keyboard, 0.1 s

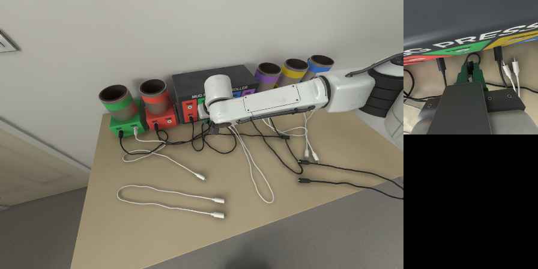R 26 447 401, -10 93 37, 97 0 26, 16. Base. Head -14 54. Camera 497, 0 81 58, 100 0 0

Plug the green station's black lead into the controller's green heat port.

> a1 w3 x15
